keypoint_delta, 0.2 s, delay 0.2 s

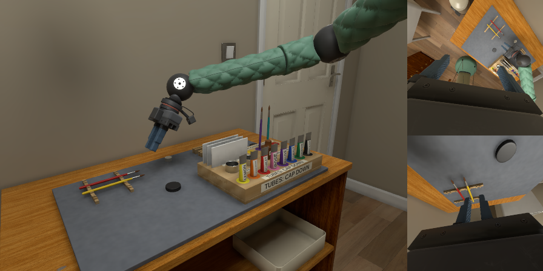R -171 278 763, -45 81 -37, 63 -1 -78, 20. L -305 -221 533, 0 100 0, 45 0 89, 110. Camera 403, -1 31 95, 100 3 0

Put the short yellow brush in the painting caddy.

R453558493460456480457456478 L500500500
